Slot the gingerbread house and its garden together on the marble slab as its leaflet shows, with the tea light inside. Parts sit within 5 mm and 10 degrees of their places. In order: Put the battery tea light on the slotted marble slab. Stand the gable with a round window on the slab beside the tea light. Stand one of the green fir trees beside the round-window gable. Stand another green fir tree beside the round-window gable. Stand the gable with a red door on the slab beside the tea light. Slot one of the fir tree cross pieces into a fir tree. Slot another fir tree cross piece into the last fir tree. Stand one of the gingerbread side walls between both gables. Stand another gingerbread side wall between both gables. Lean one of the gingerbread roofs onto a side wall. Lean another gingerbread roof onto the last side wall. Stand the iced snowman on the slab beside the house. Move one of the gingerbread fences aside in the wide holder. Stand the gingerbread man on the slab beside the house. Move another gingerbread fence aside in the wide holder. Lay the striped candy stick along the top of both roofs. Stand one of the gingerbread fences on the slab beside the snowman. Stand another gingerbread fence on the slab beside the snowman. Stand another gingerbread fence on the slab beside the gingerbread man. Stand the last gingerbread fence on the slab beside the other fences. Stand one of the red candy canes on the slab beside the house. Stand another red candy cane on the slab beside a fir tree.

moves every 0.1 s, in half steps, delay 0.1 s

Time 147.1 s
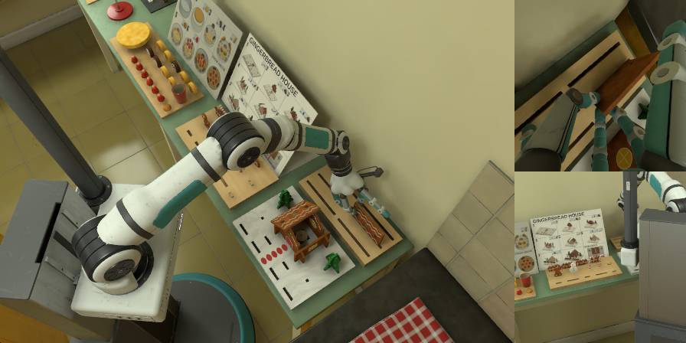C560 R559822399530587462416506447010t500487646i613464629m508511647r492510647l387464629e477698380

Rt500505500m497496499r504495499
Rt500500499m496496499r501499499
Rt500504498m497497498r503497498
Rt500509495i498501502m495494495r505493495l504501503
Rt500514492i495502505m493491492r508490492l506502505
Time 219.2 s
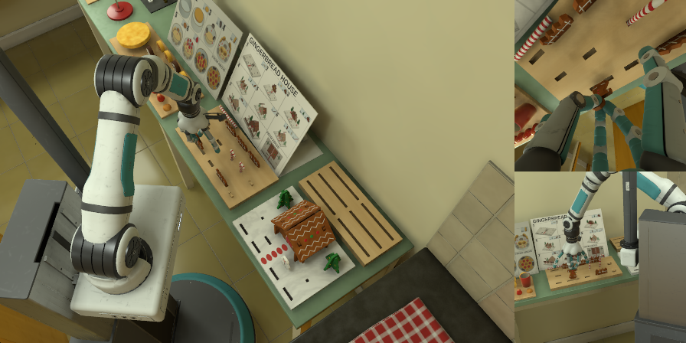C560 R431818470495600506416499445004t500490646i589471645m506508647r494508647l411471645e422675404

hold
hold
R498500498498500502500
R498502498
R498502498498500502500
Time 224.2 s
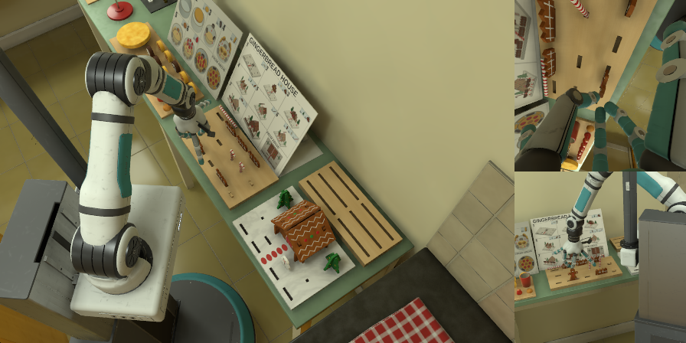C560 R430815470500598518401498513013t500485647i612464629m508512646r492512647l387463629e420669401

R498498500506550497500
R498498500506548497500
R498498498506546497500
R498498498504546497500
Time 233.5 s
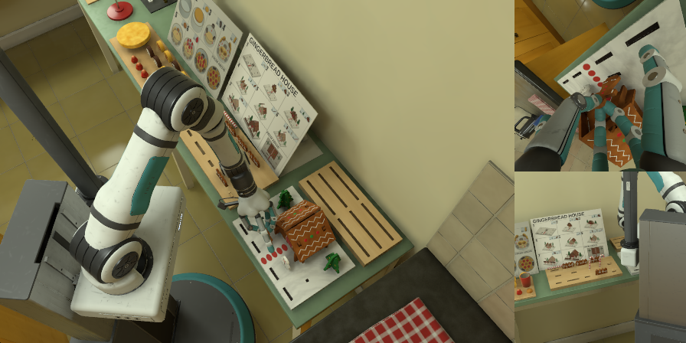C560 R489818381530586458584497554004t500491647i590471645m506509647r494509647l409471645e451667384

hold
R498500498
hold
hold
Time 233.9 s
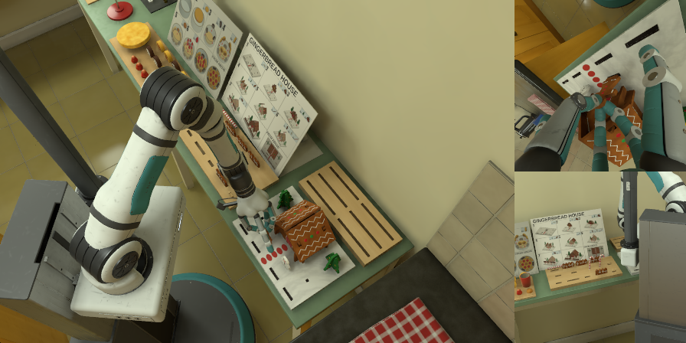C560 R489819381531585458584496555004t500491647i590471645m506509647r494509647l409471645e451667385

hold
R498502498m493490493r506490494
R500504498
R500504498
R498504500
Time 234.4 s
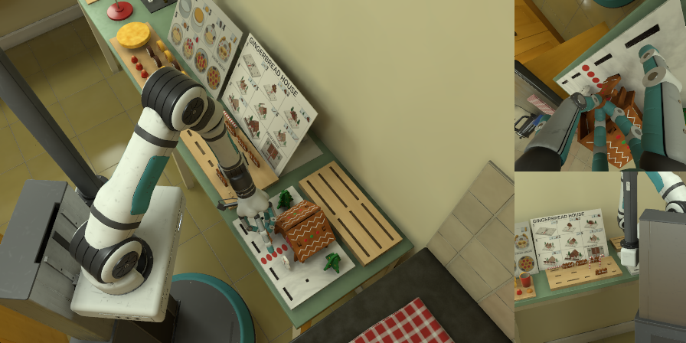C560 R489820381531585458584496555004t500491647i590471645m506509647r494508647l409471645e451668385

R498506500
R498508498
R498508498
R498506498
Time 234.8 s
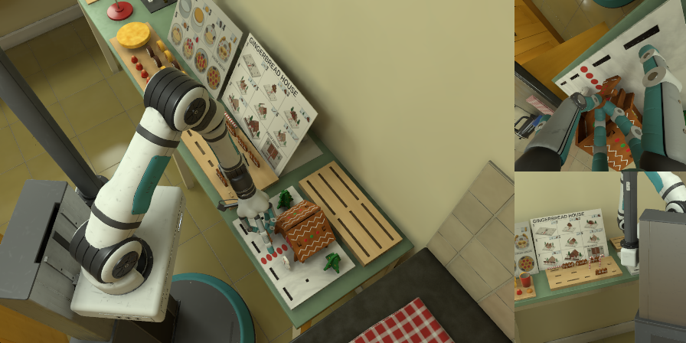C560 R489821381531585458584496555004t500491647i590471645m506509647r494508647l409471645e452669386

hold
R498500498
hold
hold
hold
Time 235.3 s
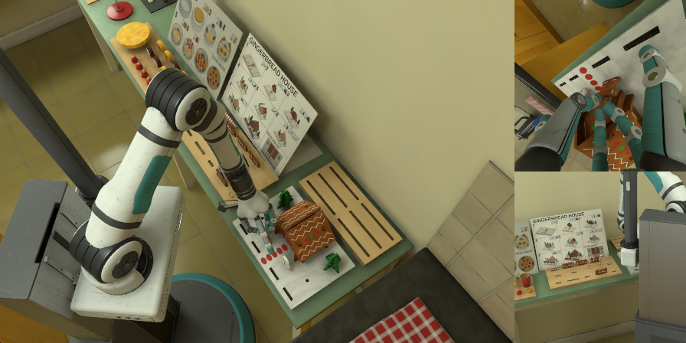C560 R489822381531585458584496555005t500491647i590471645m506509647r494508647l409471645e452670386

Rt500506497m497495497r504495497
Rt500501500m500499500r500499500
Rt500499500m500501500r500501500
Rm500501500r500501500
R498500498t500499499m500501499r499501499
Rm501501499
R496500498t500496499m502502499r498503499
hold
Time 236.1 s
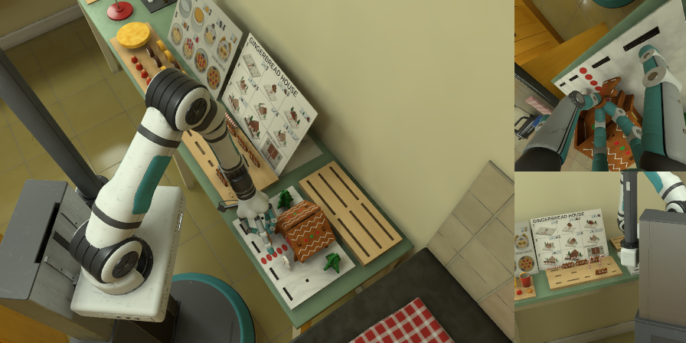C560 R489822381531585458584496555009t500488647i590471645m507511647r492510647l409471645e452670387

R496498498i505498497r499502500l495498497
Ri513496492l488496492
Ri516495490l487496492
Ri513496491l487496491
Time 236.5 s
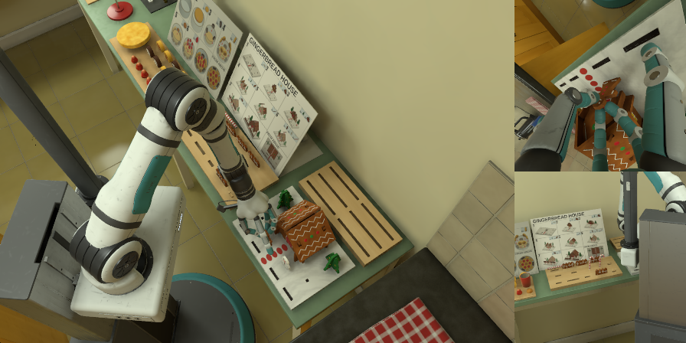C560 R488822381531585458584496555015t500485646i594469642m509512646r491512646l404469642e452670387

Ri510497492l490496492
Ri508498494l493497494
R498496498
R498490498i503499498l497499497
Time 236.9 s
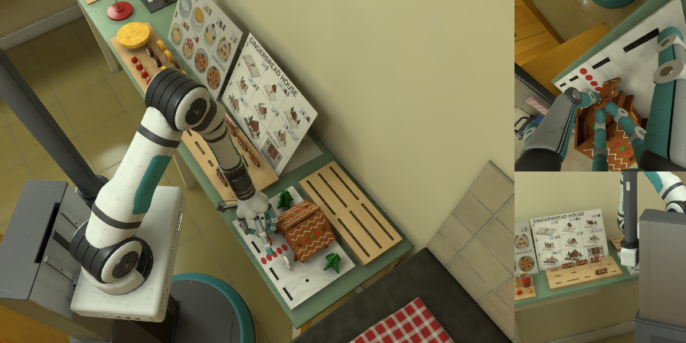C560 R488822381531585458584496555015t500485646i611464631m509512646r491512647l389464631e452670387

R498480498
R498464502
R495452509502500500500l498500498
R488460533506500503500
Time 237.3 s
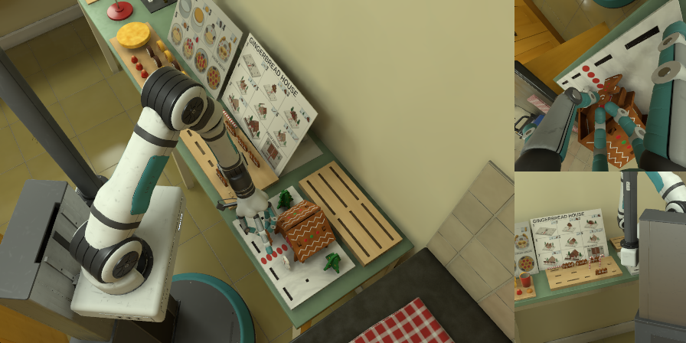C560 R488818381531585458584496555015t500485646i612463630m509512646r491512647l389464631e450667385

R483476556507500507500
R476488582511500509500l497499497
R471496601515500510500
R468498611515500510500
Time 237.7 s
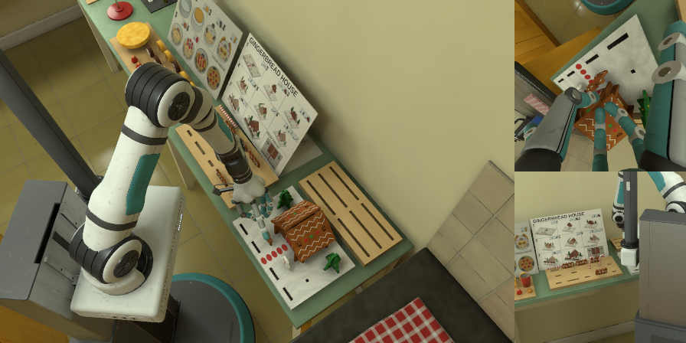C560 R485812393528589463584497555015t500485646i612463630m509512646r491512647l389464631e445662384

R468500611515500512500
R468500611517500512500
R468500613519500512500
R468500613517500512500
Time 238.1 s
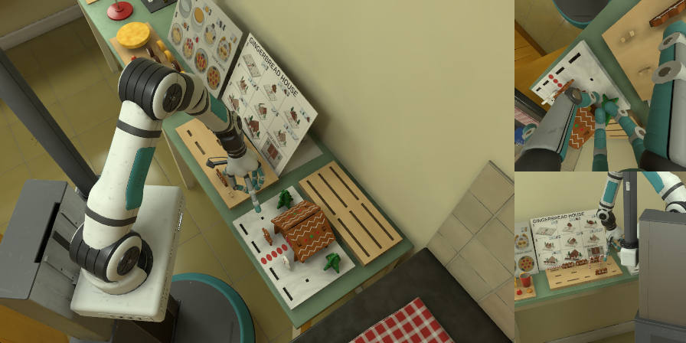C560 R478813417520594473584497554015t500485646i612463630m509512646r491512647l389464631e440665390

R470498613517500512500
R470498611517500512500
R470498611517500512500
R468500611517500512500
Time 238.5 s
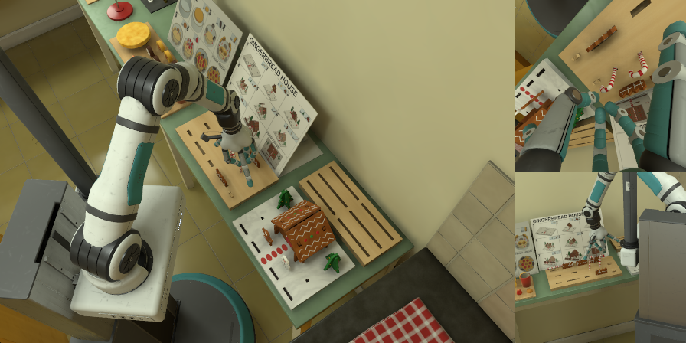C560 R471813442512598484584498554015t500485646i612463630m509512646r491512647l389464630e437670396

R468500611519500512500
R468502613519500512500
R470506611517500510500
R471522601515500510500
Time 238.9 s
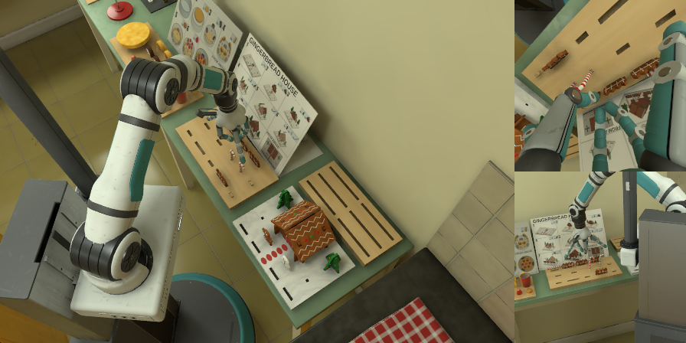C560 R464813467503600496584500554015t500485646i612463630m509512646r491512647l389464630e435678402

R477538586515500510500
R484548561511500507500
R489548537508500503500
R496538516
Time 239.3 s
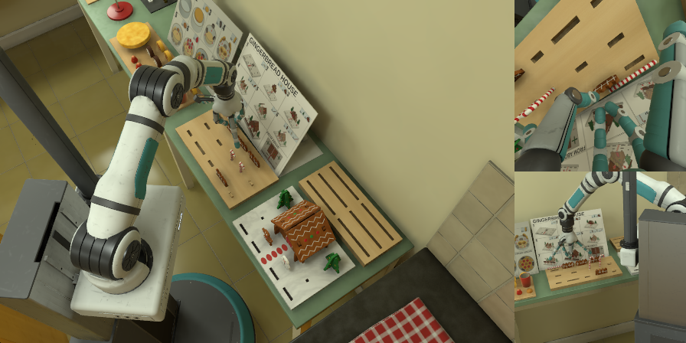C560 R459820486497600504584500554015t500485646i612463630m509512646r491512647l389464630e435691410

R500522502
R500508498502500500500
R500504496
hold
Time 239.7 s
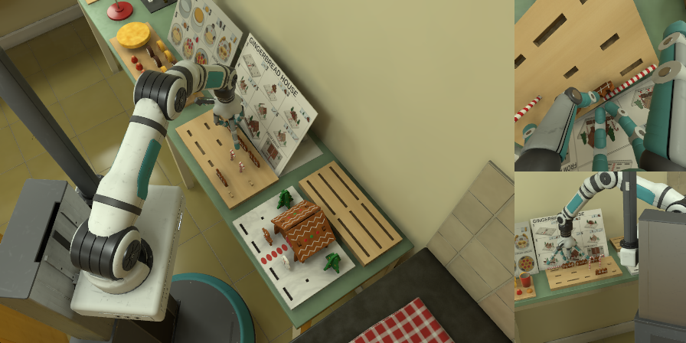C560 R458826489496600506584500554015t500485646i612463630m509512646r491512647l389464630e435696411

hold
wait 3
R498506498
R498514498
R498524498
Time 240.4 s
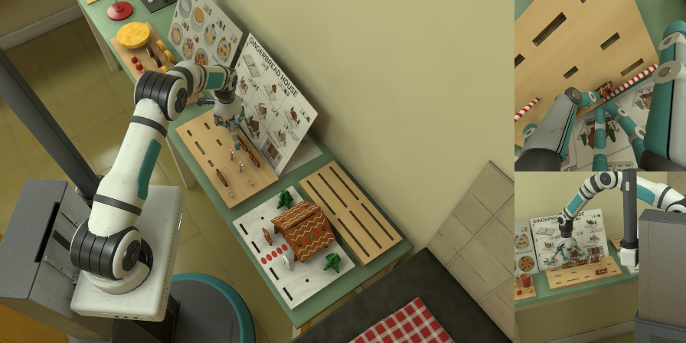C560 R458827489496600506584500554015t500485646i612463630m509512646r491512647l389464630e435697412

R498526498t500501500m499499500r501499500l499499499
R498522498t500502499m499498499r502498499l499500499
R500512498t500500501m500499500r500499500
R500504498500500502500l499500499
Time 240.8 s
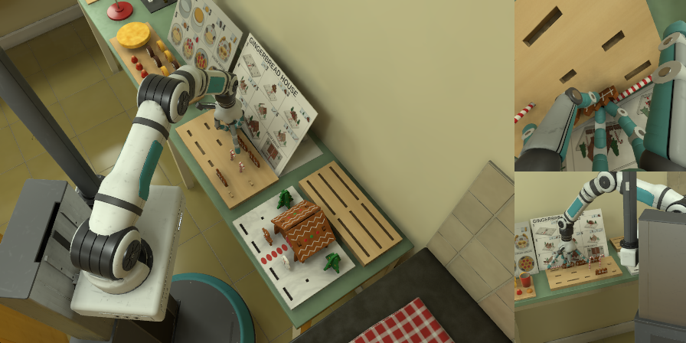C560 R458832488496600506584500554013t500485646i612463630m509512646r492512646l388464630e435701413

Rt500500501
R498498498500500500500
R498498498t500502499m499499500r501499500
Rt500505499m497497500r503497500
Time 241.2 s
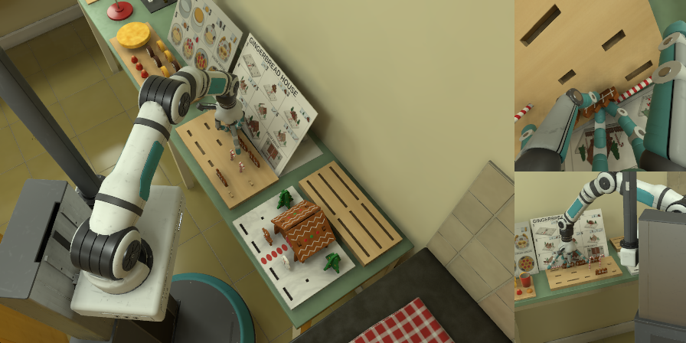C560 R458833488496600506584501554013t500485647i612463630m509511646r491511646l388464630e436702413

Rt500505500r503496500
Rt500504500m497496500r503496500
Rt500501499m499499499r501499499
Rt500505497i499500501m497496497r503496497l502500501
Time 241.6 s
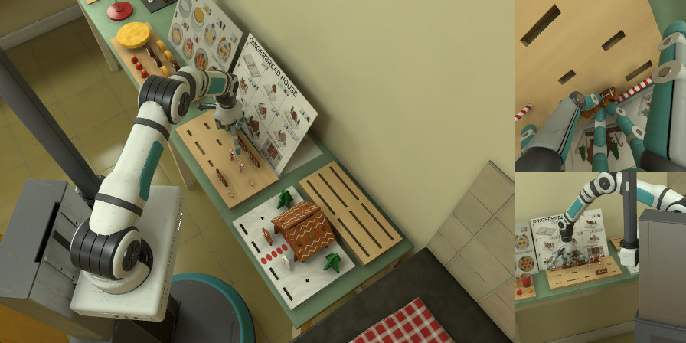C560 R458833488496600506584500554007t500489647i612463630m507509647r493509648l388464630e436702413

Rt500509494i496501504m494493494r506493494l506502505
Rt500512493i494502505m493492494r507491494l506502505
Rt500511493i493502506l506502505
R500490498i494502505l506502505
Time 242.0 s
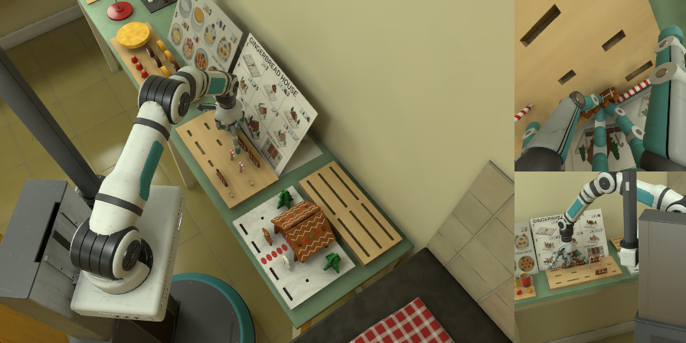C560 R458833488496600506584500554005t500490646i608465634m507509646r494508646l393465634e436702413

R498480498i494502505l506502505
R497466496i494502505r507491494l506502504
R493458493l506502504
R480460485l507502504
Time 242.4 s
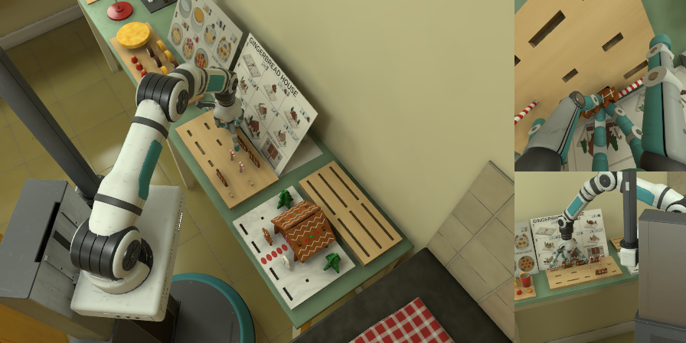C560 R458828488496600506584500554005t500490646i601467639m507509646r494508647l400468639e435699412

R461474475l507502504
R438490462
R423500452m494492495l505502502
R418504446
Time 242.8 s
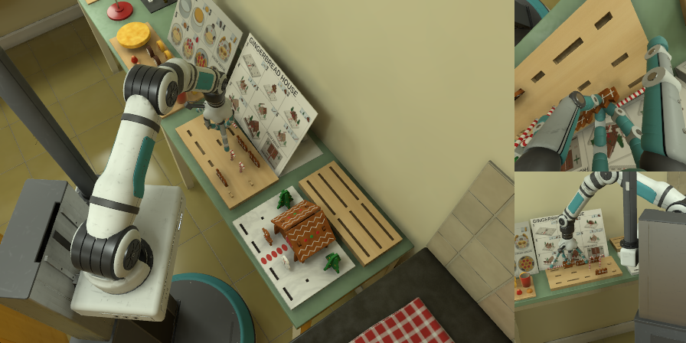C560 R448824482496600506584500554005t500490646i600467640m507509646r494508647l407470643e431689410

R420506448t500510494l503501501
R433510455
R452514468
R474514481
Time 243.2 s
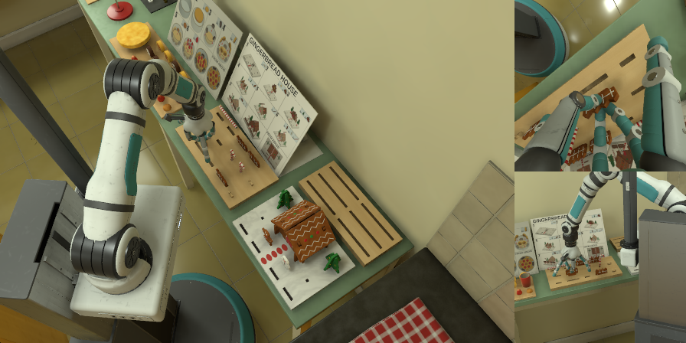C560 R431827472496600506584500554005t500490646i600467640m507509646r494508647l410471645e422682408

R491510491
R499506496
R498502498
hold
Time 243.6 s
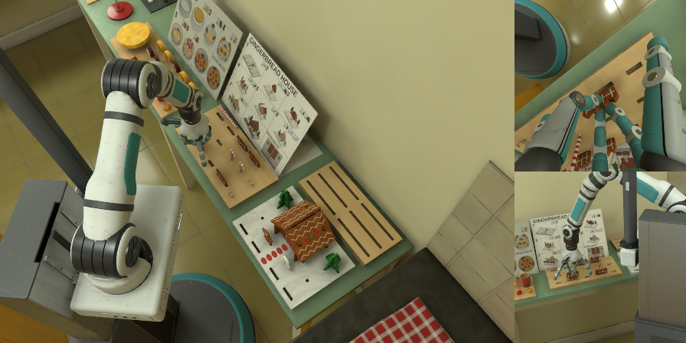C560 R430829471496600506584500554005t500490646i600467640m507509646r494508647l411471645e422682409

hold
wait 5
R502500498
hold
hold
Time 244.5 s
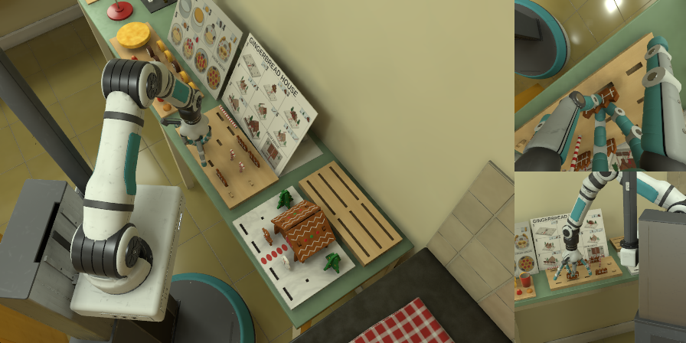C560 R430829471496600506584500554005t500490646i600467640m507509646r494508647l411471645e422683409

hold
R499500496500500496500
R497502496503500492500
R496504498
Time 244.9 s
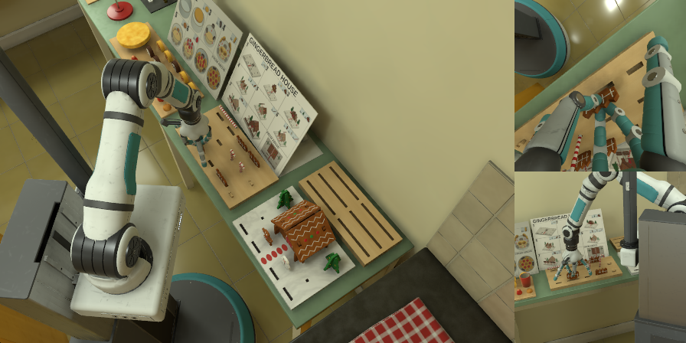C560 R430829471498600506584499554005t500490646i600467640m507509646r494508647l411471645e422683409

R500506498
R502506498
R500506498
R500506498
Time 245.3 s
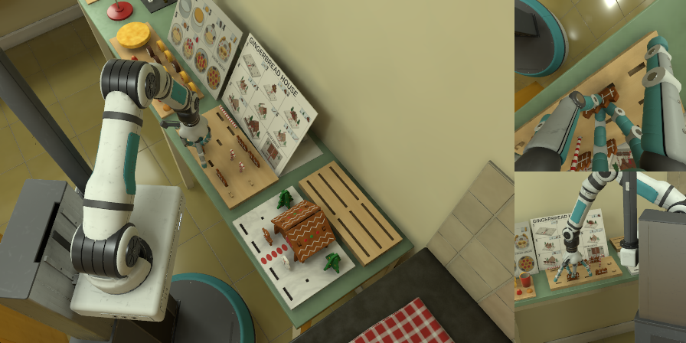C560 R430831471499600507584497554005t500490646i600467640m507509646r494508647l411471645e421684410

R500508498
R500506498
R500504498
R500502498
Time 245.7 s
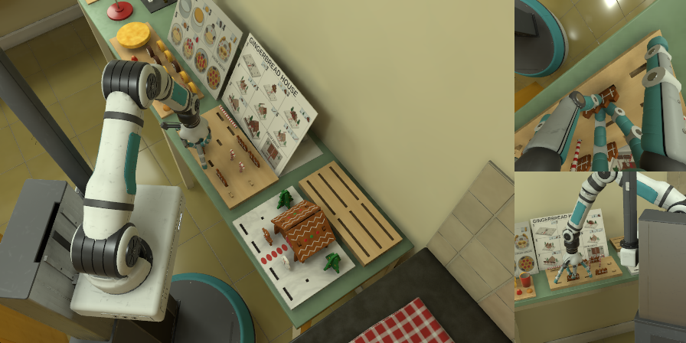C560 R430833471499600507584497554005t500490646i600467640m507509646r494508647l411471645e421685410

hold
hold
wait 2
Rt500505497m497496497r503495496
Rt500501500m500499500r500499500
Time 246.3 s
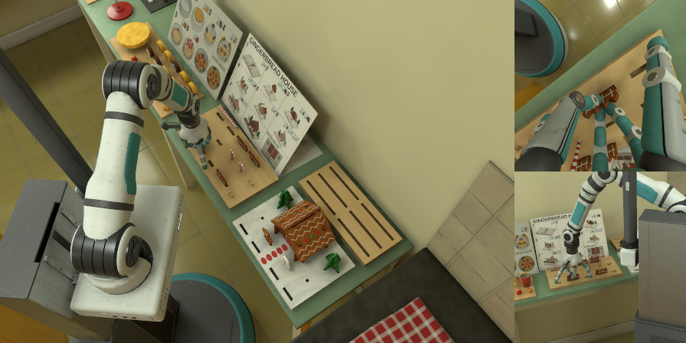C560 R430833471499600507584497554005t500490646i600467640m507509646r494508647l411471645e421685410

Rt500499500m500501500r500501500
Rm501501500r500501500
Rt500500499r500501499
Rt500499499i501500499m501501499r499501499l498500499
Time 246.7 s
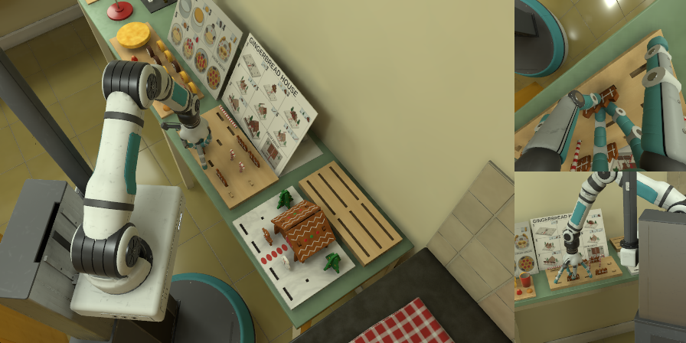C560 R430833471499600507584497554008t500488646i600467640m508510647r493510647l411471645e421685410

Rt500497500m501502500r498502500
Rt500497500
Rt500499500i504499497r499502500l493497497
Rt500499500i508497494l486495492
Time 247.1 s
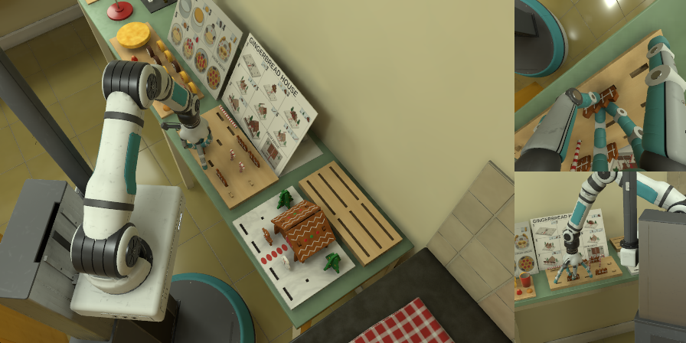C560 R430833471499600507584497554013t500485646i600467639m509511646r491512647l409471644e421685410

Ri509497493l485495490
Ri508497493l488496491
Rl491497493
Ri504499496l494498495
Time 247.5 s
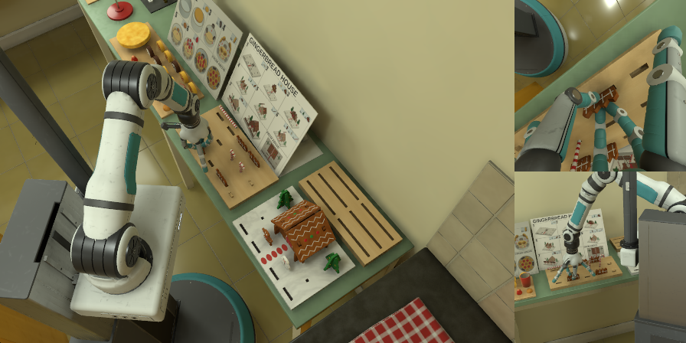C560 R430833471499600507584497554014t500485646i609464633m509512647r491512646l392465634e421685410

hold
R500494498
R500488498i503499498l497499497
R500476498
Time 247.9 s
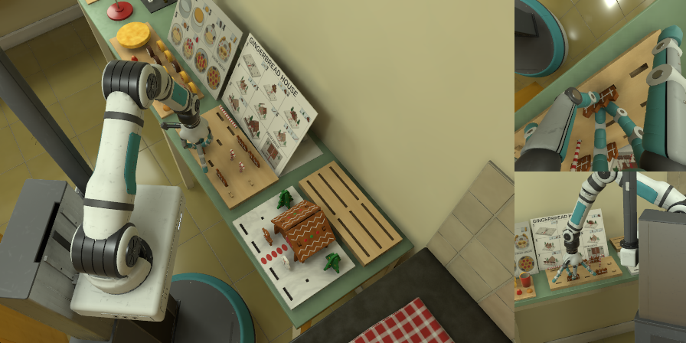C560 R430832471499600507584497554014t500485646i609465632m509512647r491512646l390464632e421685410

R500462498i503499497
R503460506
R510474517500500498500l498499498
R524490537498500498500t500496500m502503500r498503500
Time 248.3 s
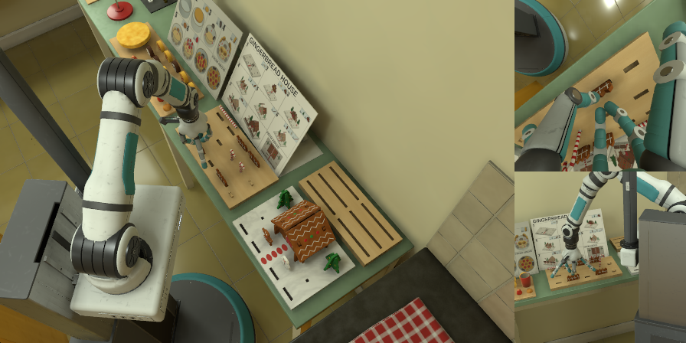C560 R431826472499600507584497554014t500485646i612464630m509512647r491512646l388464630e421680408

R535498559499502496500l499500499
R547500576499502496500m502503500
R554502587499500494500
R553502589499500494500
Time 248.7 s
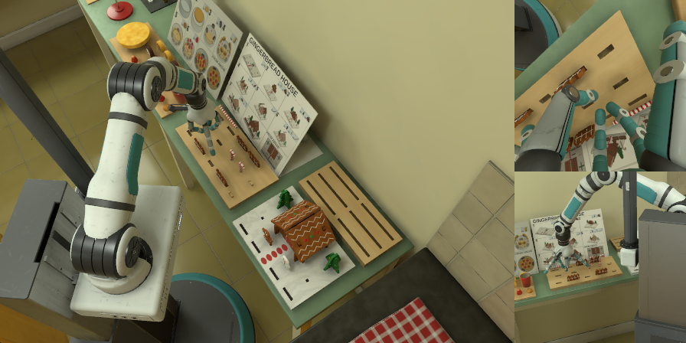C560 R439825486502600506585495553021t500481646i613463629m511514646r489515646l387464629e423687411

R550502587499500494500
R545504576501500494500
R537508561
R525510543502500496500
